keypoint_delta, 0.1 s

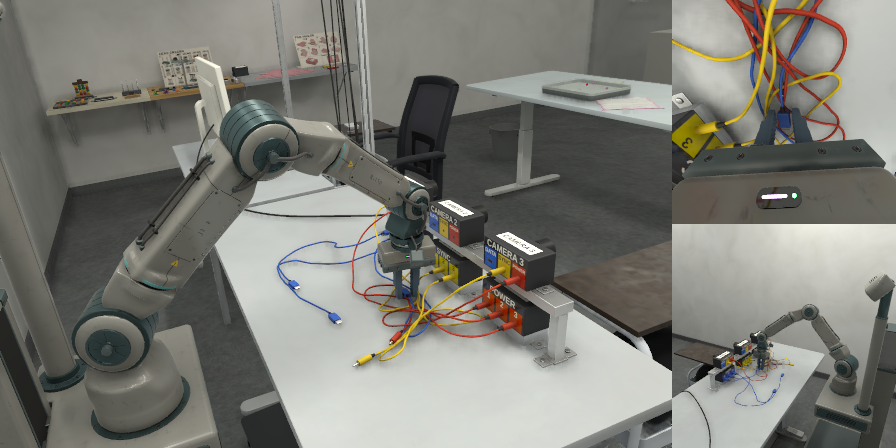R 98 591 970, -2 99 12, -98 0 -18, 22. Base. Camera 609, -4 40 92, 100 9 0

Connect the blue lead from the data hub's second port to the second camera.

R500500500500500500500500500 B500500500
